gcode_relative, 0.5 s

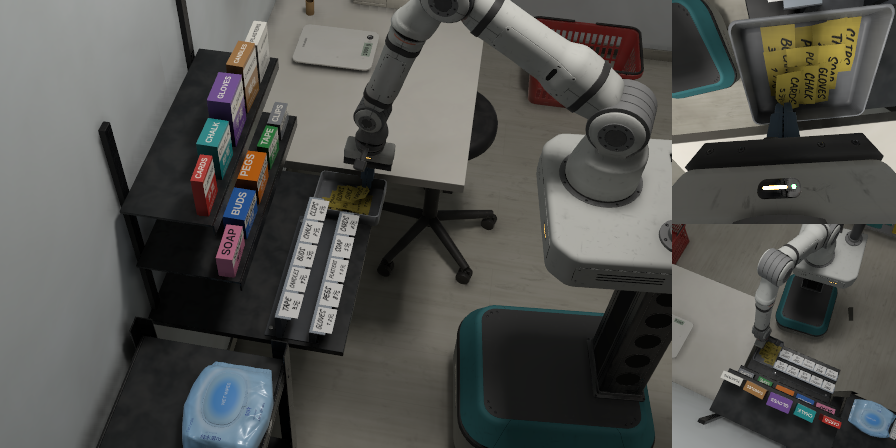R 537 -150 17, 3 -2 -100, 99 -12 3, 0. Camera 487 1201 1446, 6 -65 -76, -100 -9 0

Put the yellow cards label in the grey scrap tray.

G91 G1 X-5.6 Y0.7 Z-17.8 A0.9 B5.6 C0.0 S22.0
